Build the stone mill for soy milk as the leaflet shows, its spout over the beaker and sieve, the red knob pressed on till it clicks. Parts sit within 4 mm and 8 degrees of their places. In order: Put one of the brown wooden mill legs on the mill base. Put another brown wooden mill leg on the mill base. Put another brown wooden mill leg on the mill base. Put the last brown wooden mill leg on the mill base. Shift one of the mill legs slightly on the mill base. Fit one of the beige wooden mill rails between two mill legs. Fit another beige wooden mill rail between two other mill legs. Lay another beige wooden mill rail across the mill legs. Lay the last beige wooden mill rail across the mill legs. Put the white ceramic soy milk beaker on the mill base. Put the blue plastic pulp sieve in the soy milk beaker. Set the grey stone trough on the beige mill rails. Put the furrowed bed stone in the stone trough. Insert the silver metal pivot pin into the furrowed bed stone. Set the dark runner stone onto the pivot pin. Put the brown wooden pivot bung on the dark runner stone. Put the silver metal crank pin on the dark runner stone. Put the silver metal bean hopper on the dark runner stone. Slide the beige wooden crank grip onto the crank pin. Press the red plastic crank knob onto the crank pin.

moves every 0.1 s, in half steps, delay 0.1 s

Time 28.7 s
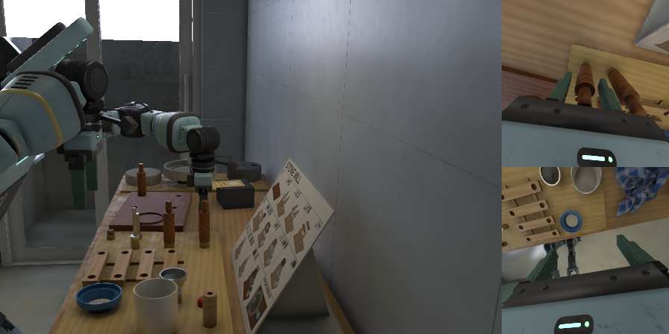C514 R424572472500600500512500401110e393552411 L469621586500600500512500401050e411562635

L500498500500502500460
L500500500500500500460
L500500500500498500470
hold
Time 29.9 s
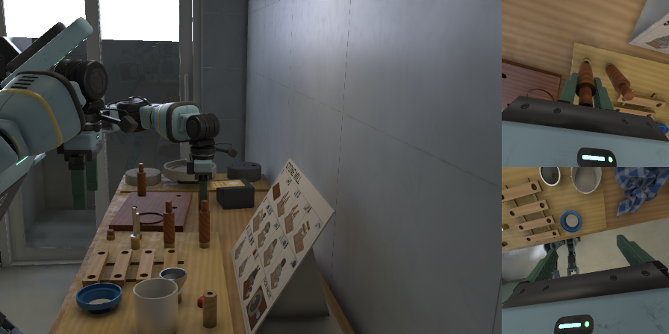C514 R424572472500600500512500401110e393552411 L469611588500600500511500401029e410557637

L472498586500492500500
L469502597500492500500
L466504598499492502500
L465504600499492502500e448502570
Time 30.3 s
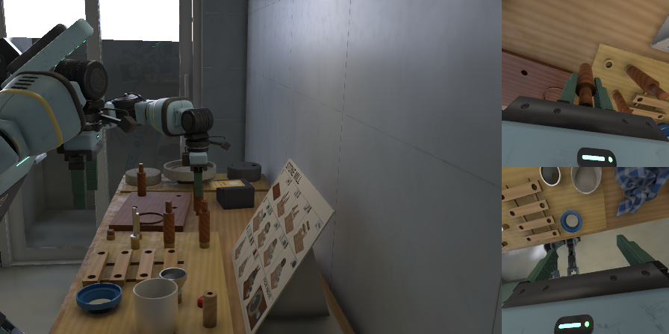C514 R424572472500600500512500401110e393552411 L463610605501600500517500401029e402557651

L465502600501492502500e441498564
L465502600502492501500e442502560
L465504600500492500500e440504555
L467502601500490500500
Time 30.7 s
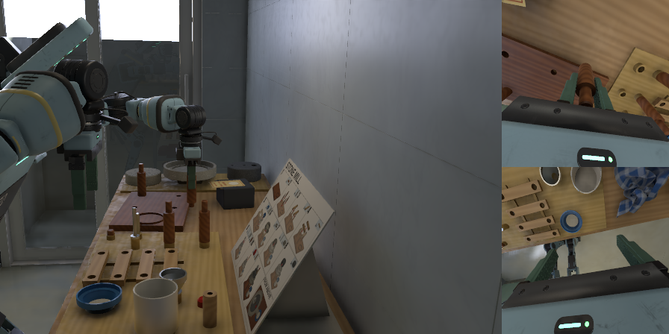C514 R424572472500600500512500401110e393552411 L455611626500600500522500403029e390557665

L467502601500490500500
L467502601500492500500
L465504602501492502500
L465504600501492502500
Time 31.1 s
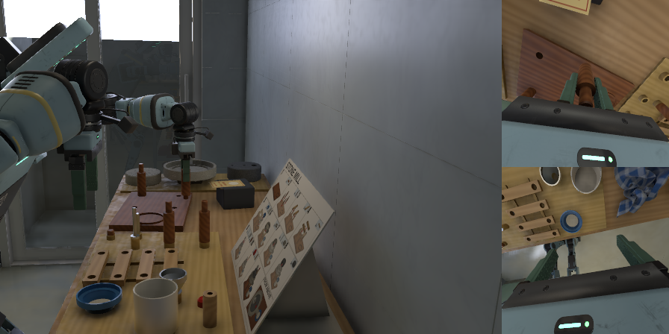C514 R424572472500600500512500401110e393552411 L448612648500600500529500404029e376559676

L469504597500492500500e448506528
L472506586500492500500e456504522
L479508569502492501500e468504515
L487516542502496501500e481506509
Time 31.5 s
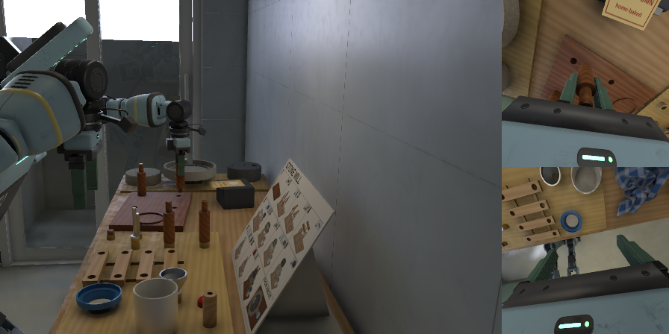C514 R424572472500600500512500401110e393552411 L440613669500600499535500406029e365561682

L494520519e490504505
L499514504
hold
hold
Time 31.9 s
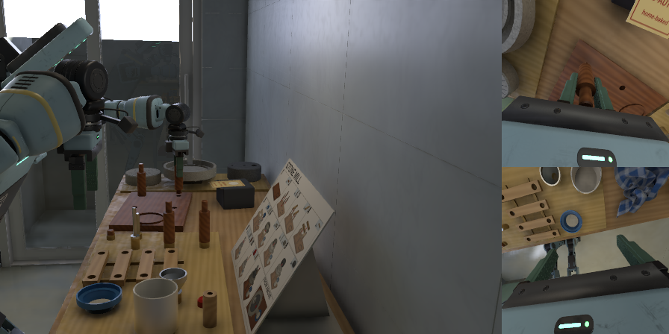C514 R424572472500600500512500401110e393552411 L439616675499600500536500407029e363562683

L500500500
L500504500
L499506498501500498500
L499508498
L499508498499500498500
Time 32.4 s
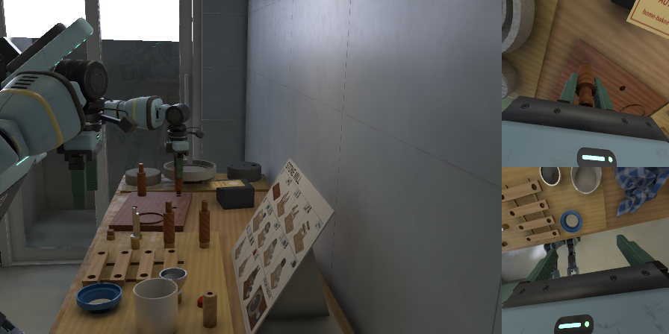C514 R424572472500600500512500401110e393552411 L439617675500600501536501407029e363562683

L500510500
L500510500
L500510500
L501510498
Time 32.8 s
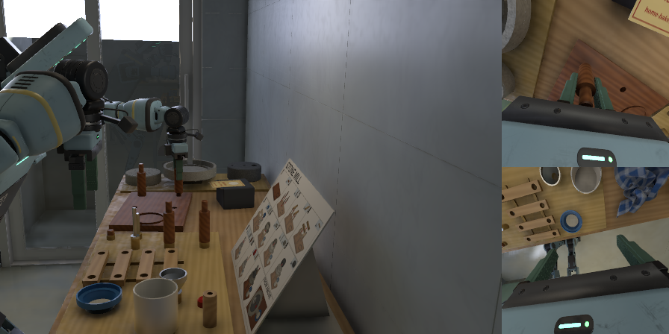C514 R424572472500600500512500401110e393552411 L438619674501600500536500407029e362563683

L500510500
L500510500
L500508500
L501508498
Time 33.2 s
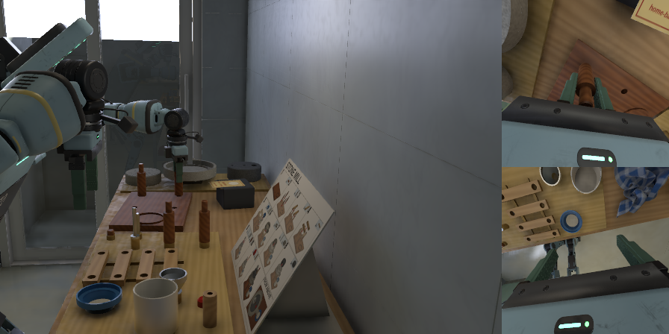C514 R424572472500600500512500401110e393552411 L438621674501600500536500407029e362564683

L501508498
L501508498
hold
L500506500
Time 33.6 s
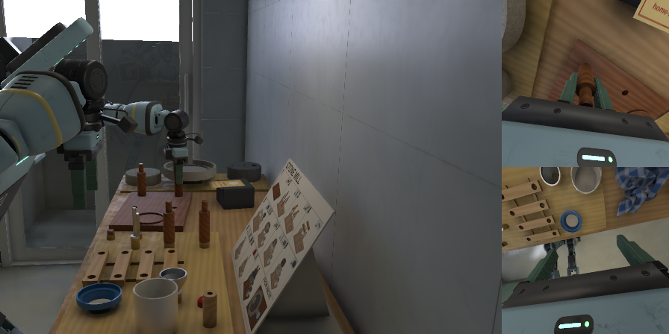C514 R424572472500600500512500401110e393552411 L438622674501600500536500407029e362564683

hold
hold
L500500500
hold
hold
hold
L500500500500500500521
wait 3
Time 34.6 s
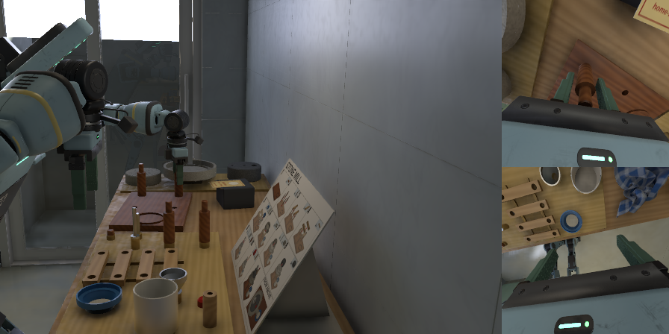C514 R424572472500600500512500401110e393552411 L438622674501600500536500407048e362564683

L500496500
L500488500
L500470500
L500442500
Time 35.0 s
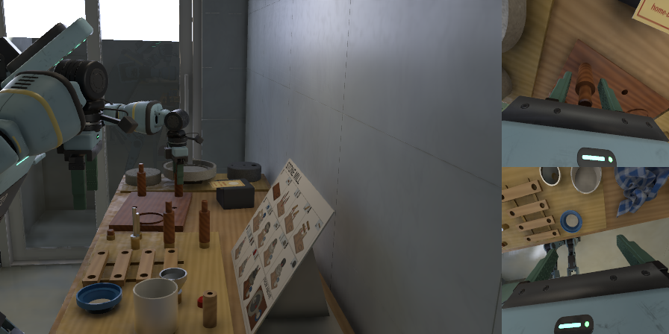C514 R424572472500600500512500401110e393552411 L438621674501600500536500407050e362564683

L501424498
L500426494
L501438484
L503456463500502500500
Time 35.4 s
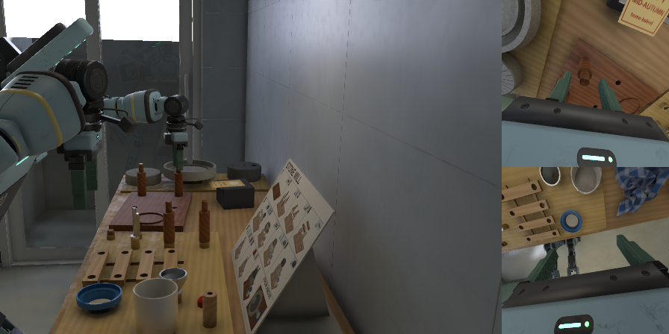C514 R424572472500600500512500401110e393552411 L438607674501600500536500407050e362561683

L504470439502504501500e517482491
L507482414502506501500e522482488
L507490400499508502500e534488483
L507496394499508502500e540486479
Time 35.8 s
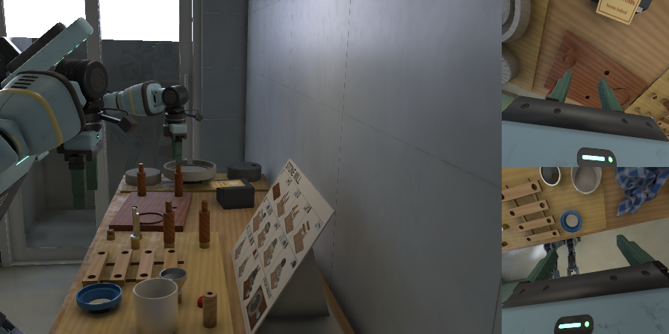C514 R424572472500600500512500401110e393552411 L440600661501600501534500406050e366557681

L507496394500506500500
L508496392498506499500
L508496392498508499500
L507498394499508502500
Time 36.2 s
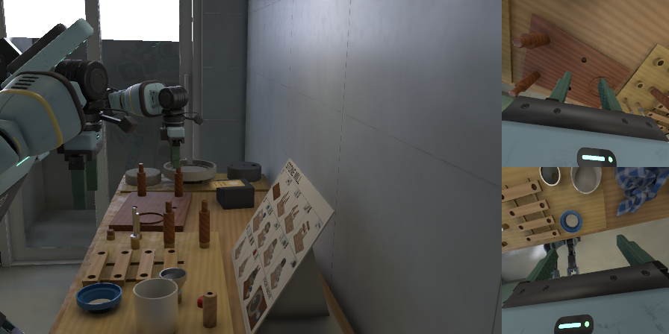C514 R424572472500600500512500401110e393552411 L442599638501600500529500404050e375554676

L507496394499508502500e555482456
L507496394498508499500e554482452
L508496392498508499500e554482447
L507496394500506500500
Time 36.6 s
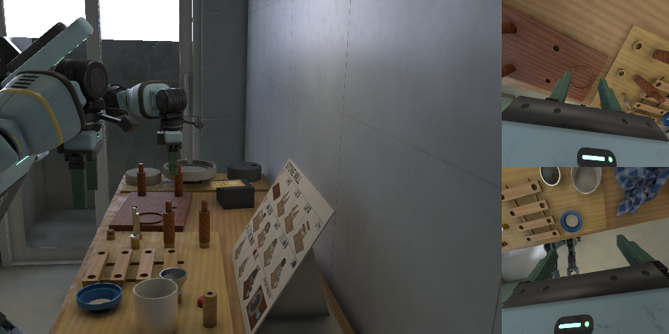C514 R424572472500600500512500401110e393552411 L444598615500600500523500403050e387551666

L509494394500506500500
L507498394500508500500
L509496394498508499500
L508496392498508499500e545486420
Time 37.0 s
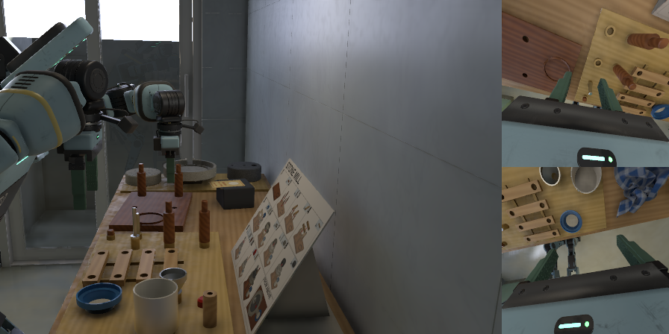C514 R424572472500600500512500401110e393552411 L445597592500600501518501402050e400549652

L508498398500506500500
L508500412500506500500
L506504433498506499500
L503512461
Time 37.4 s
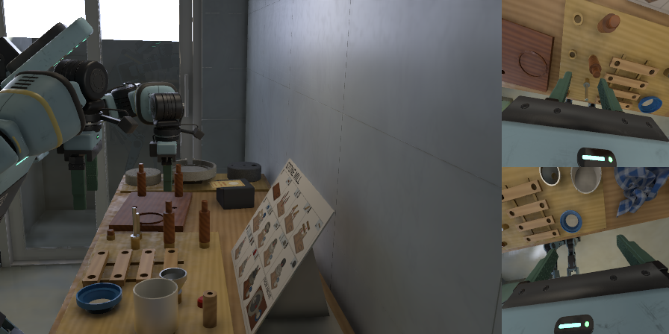C514 R424572472500600500512500401110e393552411 L447596570500600500513500401050e408547635

L500516485
L501510498
hold
L500500500
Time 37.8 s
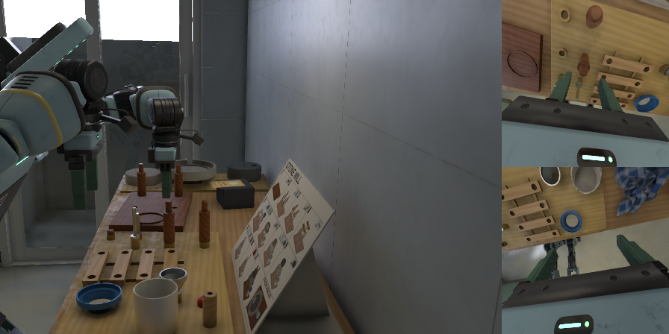C514 R424572472500600500512500401110e393552411 L448599565500600500511500401050e410548631

hold
L499504502
L503512505
L502524507
L501536504
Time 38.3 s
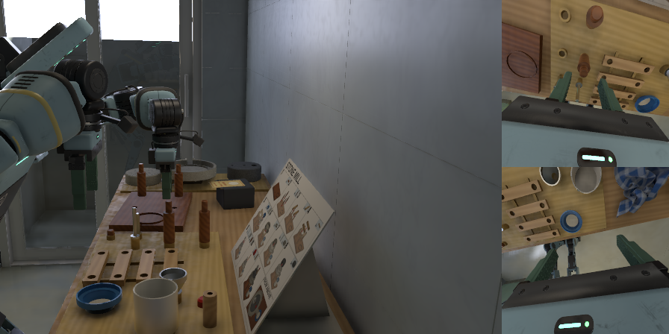C514 R424572472500600500512500401110e393552411 L448600565500600500511500401050e410549632

L499546502e504518501
L500550500e504520501
L500550500e503522503
L500550500500500500500e505524497
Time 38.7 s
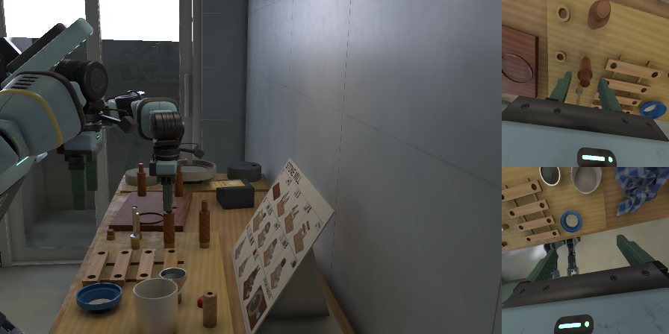C514 R424572472500600500512500401110e393552411 L448609566500600500511500401050e411553632

L500546500e505524497
L500536500e502516501
L500522500
L500510500
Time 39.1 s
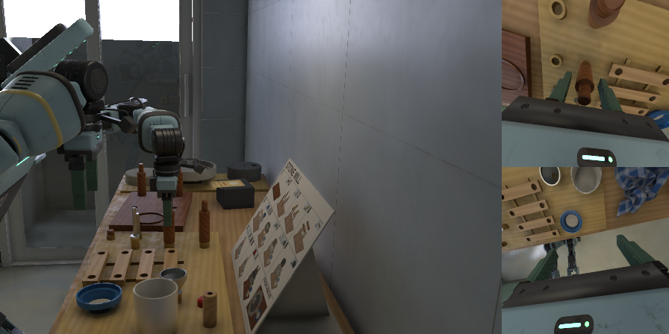C514 R424572472500600500512500401110e393552411 L448619566500600500511500401050e412558632

hold
hold
L500498500500500500460
L500498500500500500460
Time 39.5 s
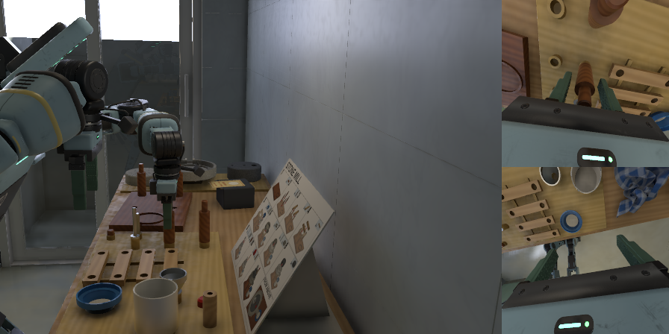C514 R424572472500600500512500401110e393552411 L448620566500600500511500401050e412558632

L500500500500500500460
hold
hold
hold
L500488500
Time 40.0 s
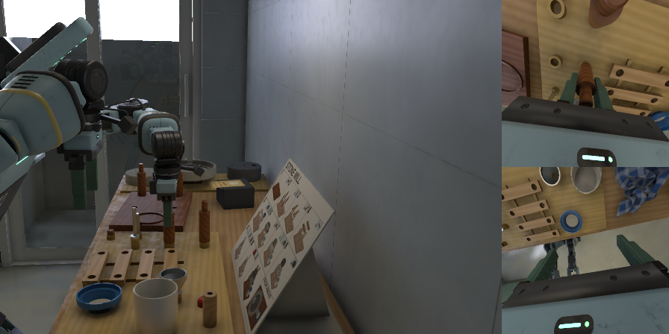C514 R424572472500600500512500401110e393552411 L448620566500600500511500401029e412558632

L500474500
L500460500
L498454506
L490464520500498500500
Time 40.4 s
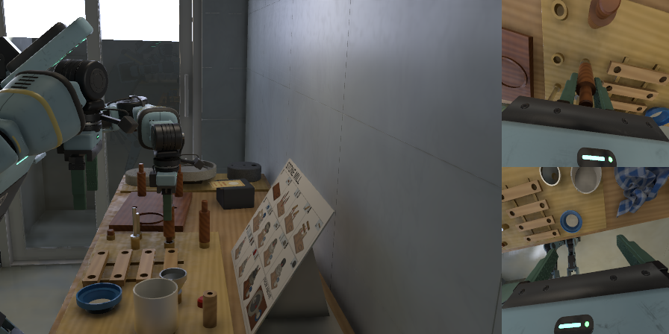C514 R424572472500600500512500401110e393552411 L448614566500600500511500401029e411556633

L480480538500496500500
L466492563500494500500
L456496583500492500500e457492581
L451500594502490501500e446494590
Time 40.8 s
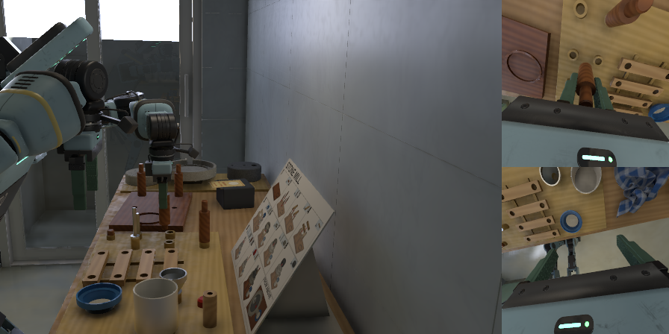C514 R424572472500600500512500401110e393552411 L442610576501600500515500401029e407554641

L448502597501490502500e440504588
L448504597501490502500e432504586
L448504595501490502500
L448504595499490502500
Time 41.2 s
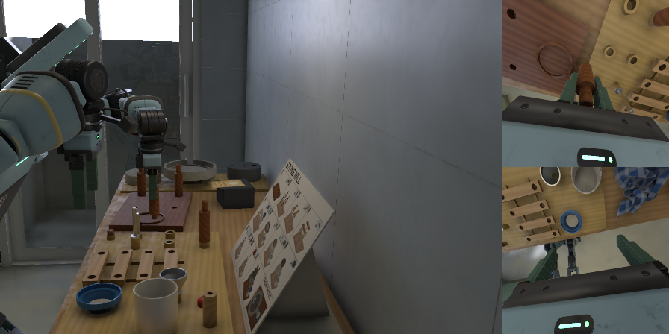C514 R424572472500600500512500401110e393552411 L431611597500600500522500402029e394554660

L448504595500490500500
L450506598502490501500
L450506598502492501500
L450504596502492501500e396512552
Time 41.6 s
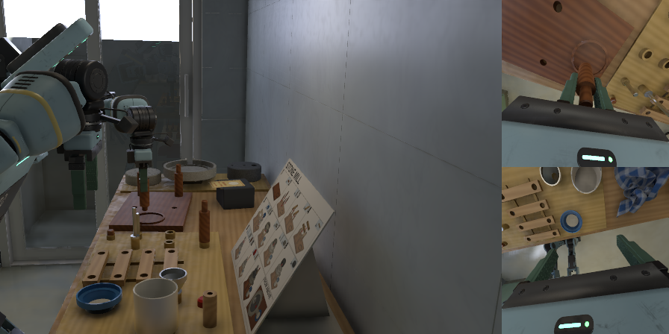C514 R424572472500600500512500401110e393552411 L420612618500600501529501404029e376557676

L449504593502490501500
L456506583501490502500
L465510569499492502500
L479516542
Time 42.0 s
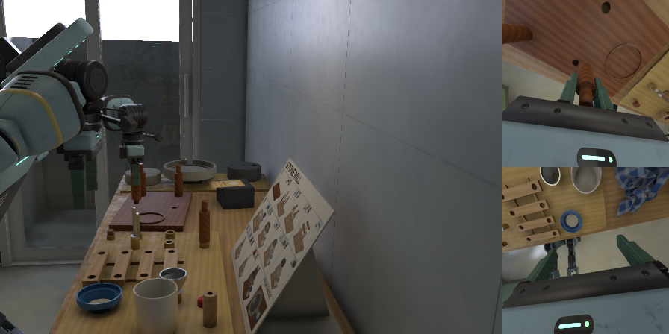C514 R424572472500600500512500401110e393552411 L410613636500600501535501407029e354561685

L490520520
L496512505
hold
L500500500
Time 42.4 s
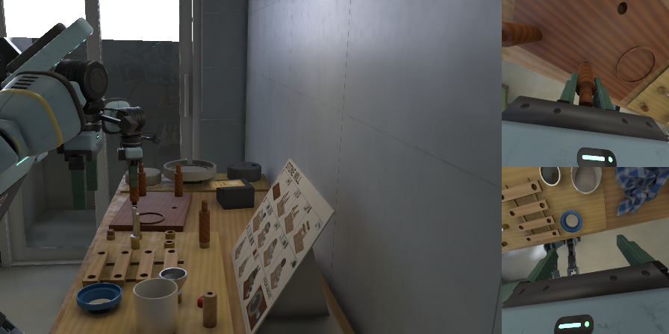C514 R424572472500600500512500401110e393552411 L407616641499600501536501407029e347564687

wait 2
L500504500
L500508500498500499500
L500510500
L500510500499500498500
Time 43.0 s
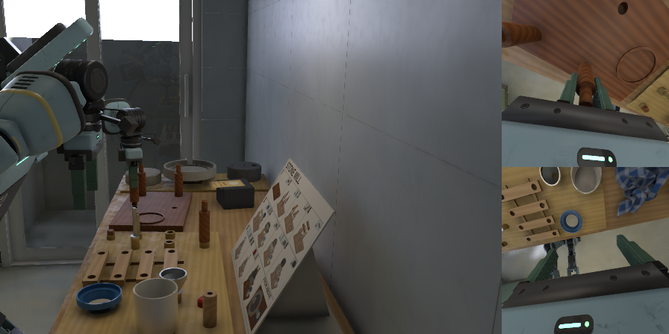C514 R424572472500600500512500401110e393552411 L407617641500600500536500407029e347564687

L500510500
L500510500
L500510500
L500512500
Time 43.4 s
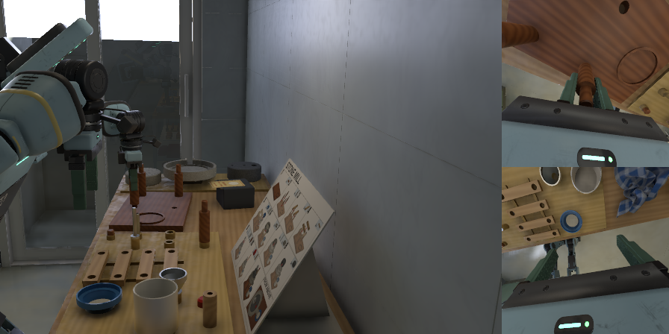C514 R424572472500600500512500401110e393552411 L407619641501600500536500407029e346565687

L500512500
L500510500
L500508500
L501508498
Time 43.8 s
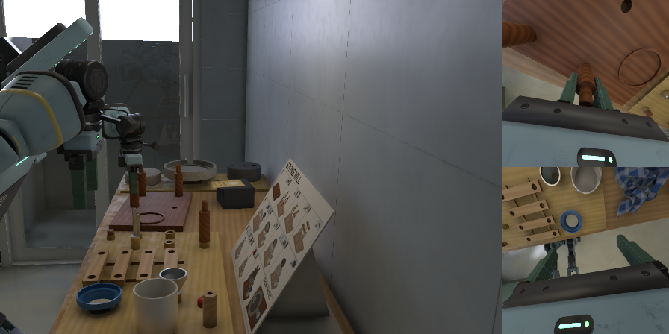C514 R424572472500600500512500401110e393552411 L407622641501600500536500407029e346565687

hold
L500506500
hold
hold
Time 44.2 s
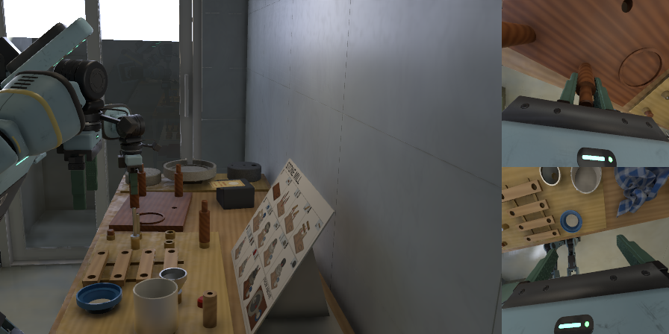C514 R424572472500600500512500401110e393552411 L407622641501600500536500407029e346565687

L500500500
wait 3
L500500500500500500521
hold
hold
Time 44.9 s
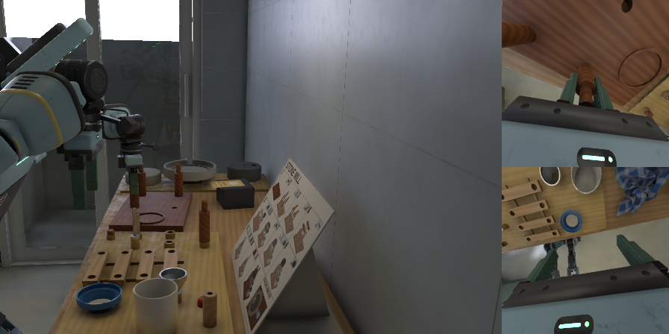C514 R424572472500600500512500401110e393552411 L407622641501600500536500407035e346566687

hold
L500496500
L500488500
L502470501
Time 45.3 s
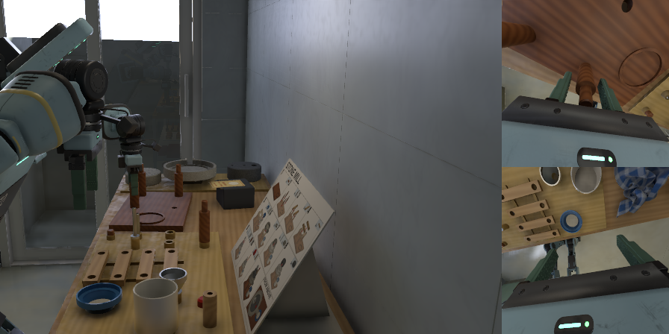C514 R424572472500600500512500401110e393552411 L407622641501600500536500407050e346565687

L502444501
L501428498
L504428495
L512440487
